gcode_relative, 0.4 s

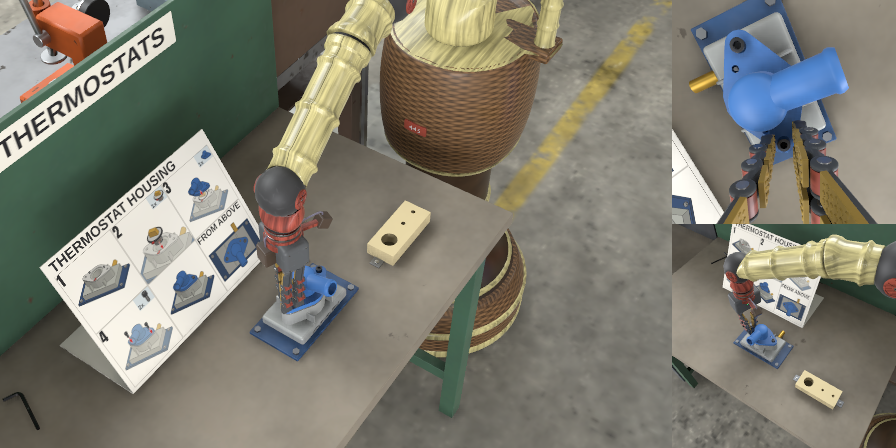R 835 115 102, 0 0 -100, 34 94 0, 17. Camera 1595 790 1405, -54 -40 -74, -59 81 -1

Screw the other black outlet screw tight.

G91 G1 X0.3 Y-1.1 Z0.1 A0.1 B0.1 C34.5 S0.0
